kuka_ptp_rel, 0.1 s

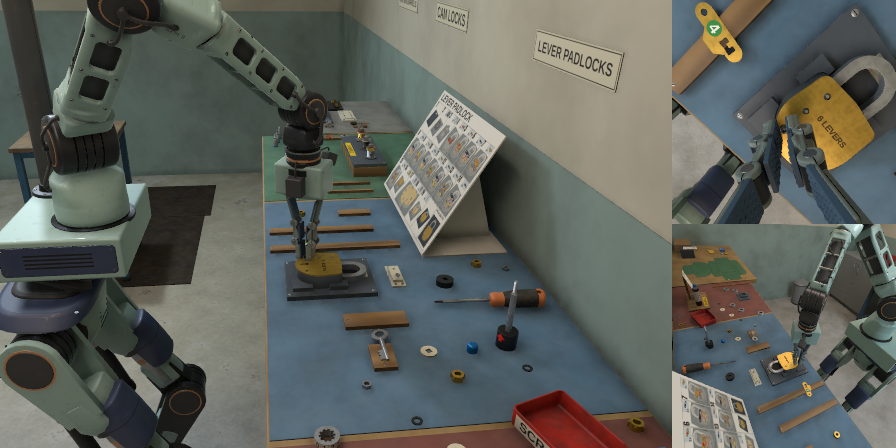R joints 58 40 66 122 -50 50 154, 428 -35 60, 1 0 -100, 90 -44 1, 8. Torso joints 363. Base. Camera 362 -1042 590, 11 90 -43, 99 -12 1

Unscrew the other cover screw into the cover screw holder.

PTP_REL {A1 0.94, A2 1.75, A3 1.75, A4 -0.05, A5 -1.82, A6 1.52, A7 -9.55}
GRIP(7.4)
